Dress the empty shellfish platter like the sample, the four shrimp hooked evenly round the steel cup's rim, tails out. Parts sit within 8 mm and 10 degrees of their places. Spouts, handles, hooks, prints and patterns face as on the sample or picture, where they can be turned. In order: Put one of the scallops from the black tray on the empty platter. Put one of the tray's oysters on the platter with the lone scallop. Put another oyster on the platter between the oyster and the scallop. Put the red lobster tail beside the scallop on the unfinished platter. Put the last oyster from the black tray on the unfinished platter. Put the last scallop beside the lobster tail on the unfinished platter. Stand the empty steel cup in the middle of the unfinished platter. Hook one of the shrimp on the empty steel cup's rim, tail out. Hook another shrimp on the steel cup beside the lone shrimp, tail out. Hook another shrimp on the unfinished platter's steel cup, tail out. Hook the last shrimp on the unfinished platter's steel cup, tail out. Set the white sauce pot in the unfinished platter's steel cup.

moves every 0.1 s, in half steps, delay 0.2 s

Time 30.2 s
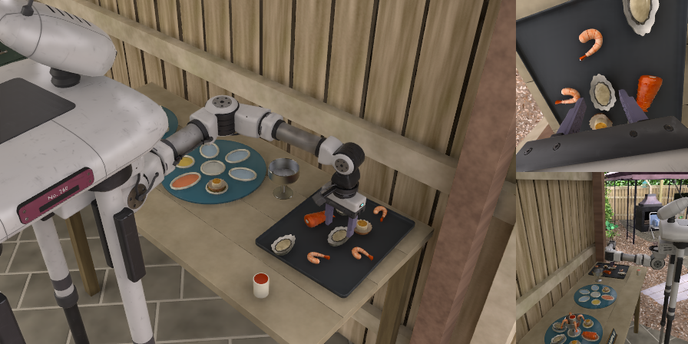C536 R555743523500600500428500570060e476680567

R501508503501500498500
R504518505
R506524506
R506526506
R504526505
R502524501500500500497
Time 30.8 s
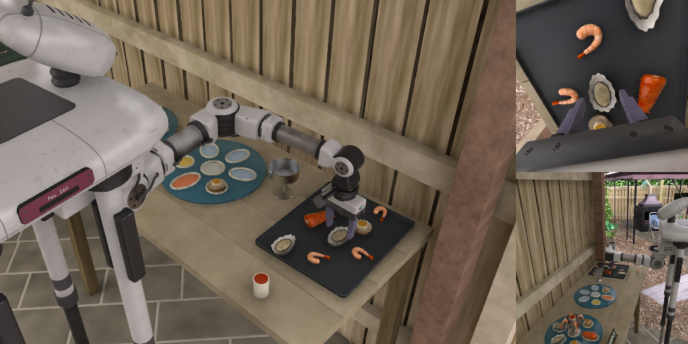C536 R556747524500600501428500570060e476682567

R500518500
R500512500
R500506500500500500496
hold
R500500500500500500497
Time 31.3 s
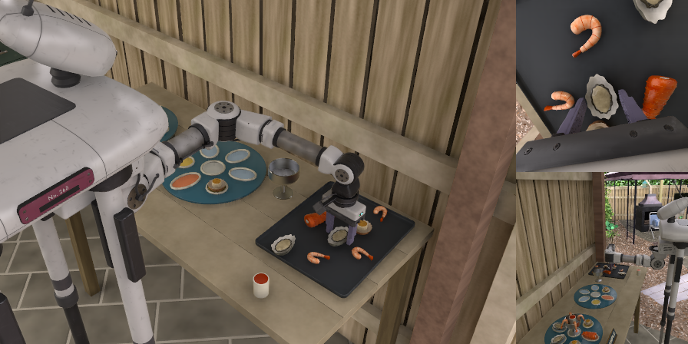C536 R557752525500600501428500570057e477685567

hold
R500500500500500500497
hold
R500500500498500499497
hold
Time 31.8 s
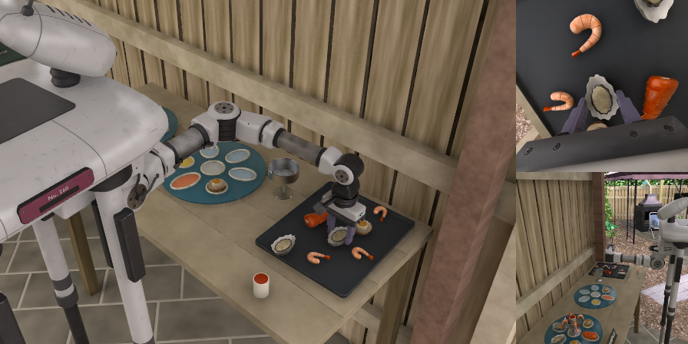C536 R557752525500600501428500570050e477685567

R500500500500500500500
R500498500500500500496
R500492500500500500509
R500482500
R499460502
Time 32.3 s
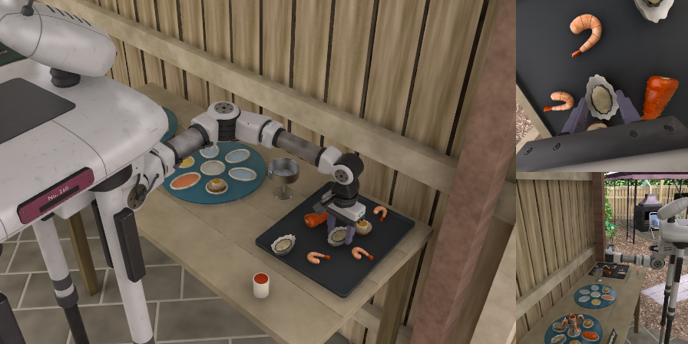C536 R557752525501600500428500570049e476685567

R497438505
R486426522
R470424545502502501500
R452422569
R439422587499502502500
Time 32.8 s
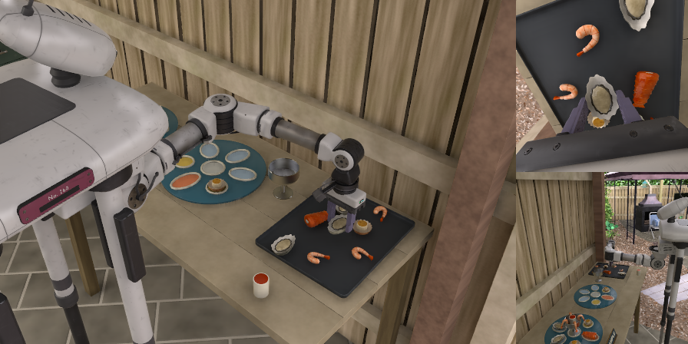C536 R554738528501600500428500570050e471676570

R433430595499502502500
R432440597
R431462598500502500500
R431482598500504500500
R432494597501504503500
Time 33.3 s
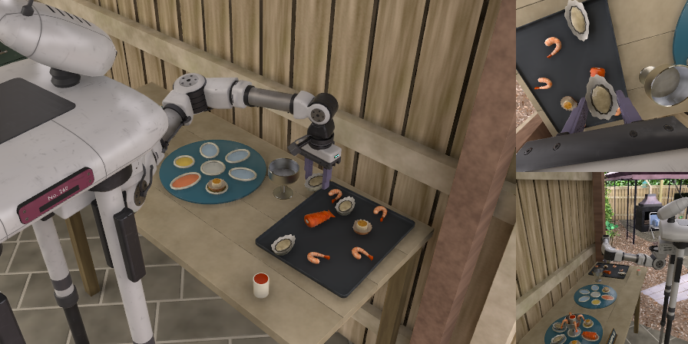C536 R539720550501600500430500571050e453669579

R432498597e423512519
R432500597500502500500
R431502598500502500500
R433508599502502501500
R434518598502504501500
